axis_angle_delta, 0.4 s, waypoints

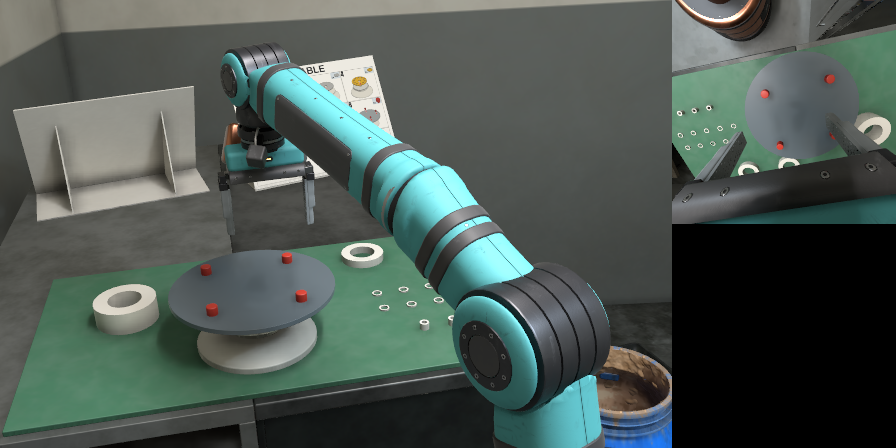R 722 142 239, 1 0 -100, 15 99 0, 110. Camera -316 416 701, 86 -31 -41, -37 -93 -5

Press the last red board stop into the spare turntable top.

position: 0.1 0.2 0.4; rotation: -0.18 0.91 0.36 0.2; gripper: 10.9
